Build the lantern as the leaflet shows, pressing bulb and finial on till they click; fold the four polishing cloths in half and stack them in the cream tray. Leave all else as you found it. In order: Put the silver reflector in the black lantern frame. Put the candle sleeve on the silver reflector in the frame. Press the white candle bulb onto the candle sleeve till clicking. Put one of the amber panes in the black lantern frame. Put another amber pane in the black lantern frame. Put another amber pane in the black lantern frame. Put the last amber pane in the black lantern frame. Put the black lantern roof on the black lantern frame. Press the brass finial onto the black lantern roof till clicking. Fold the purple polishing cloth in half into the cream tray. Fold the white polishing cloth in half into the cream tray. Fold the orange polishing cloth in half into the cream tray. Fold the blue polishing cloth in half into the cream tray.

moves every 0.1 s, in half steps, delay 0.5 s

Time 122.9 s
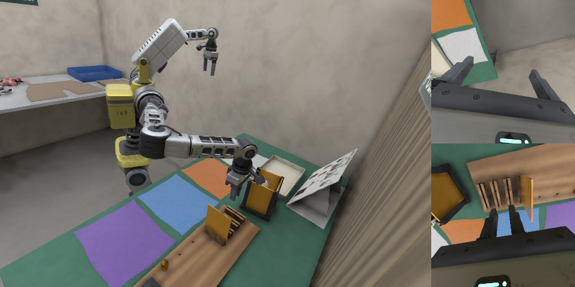C530 R536643398500600500441501419022e463580383 L500573592500600500458500591110e430536601

R500536500
R500542500
R502542501
R502536501
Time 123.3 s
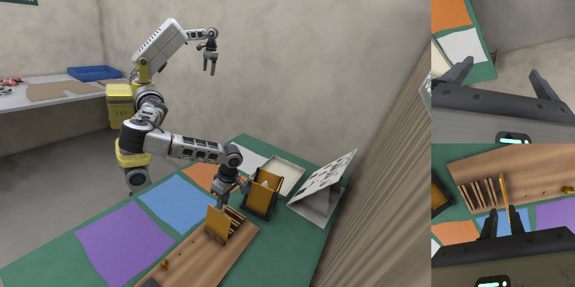C530 R526648390500600500438500422022e456577383 L500573592500600500459500591110e430536601

R500528500
R500520500
hold
R500502500
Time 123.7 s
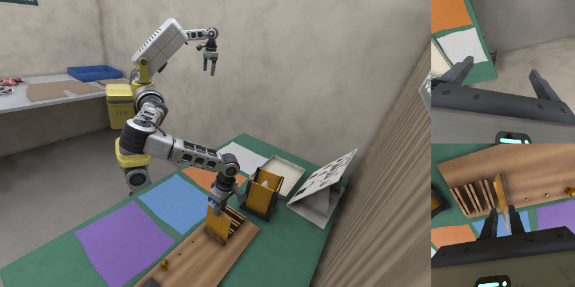C530 R526656390500600500438500422022e459578383 L500573592500600500459500591110e430536601

hold
hold
R500500500500500500492
hold
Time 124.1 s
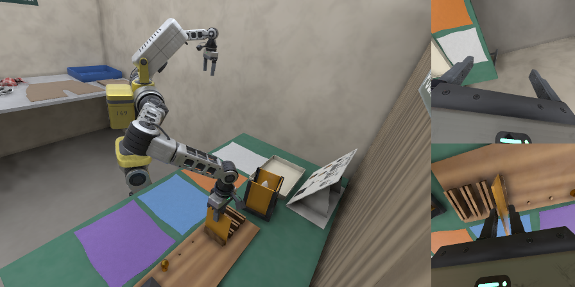C530 R526662390500600500438500422022e460579383 L500573592500600500459500591110e430536601

R500500500500500500494
hold
R500500500500500500497
hold
hold
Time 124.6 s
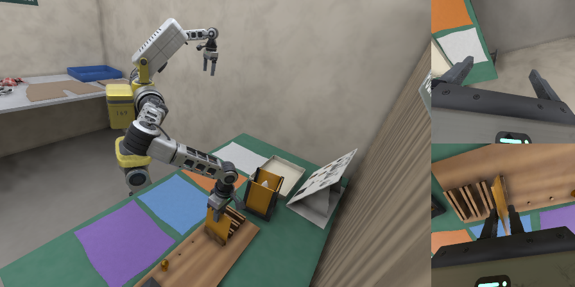C530 R526662390500600500438500422014e460579383 L500573592500600500459500591110e430536601

hold
R500500500500500500497
hold
hold
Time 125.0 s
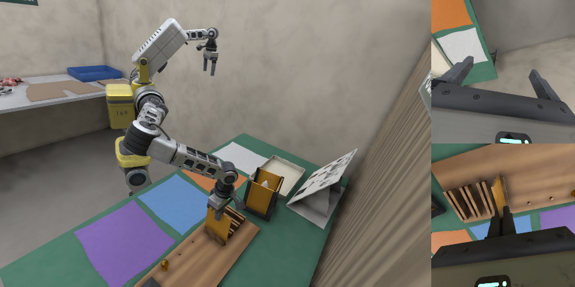C530 R526662390500600500438500422004e460579383 L500573592500600500459500591110e430536601

R500490500
R500478500
R500462500e485500498
R500448500
R500446500
R500448500
R500434500
R500416500
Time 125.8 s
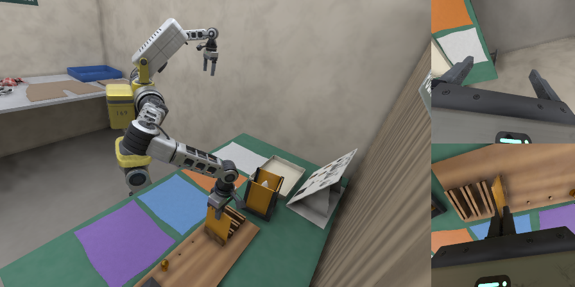C530 R526659390500600500438500422003e458578383 L500573592500600500459500591110e430536601

R500406500e491498500
R500406500
R502408501
R503414502500498500500
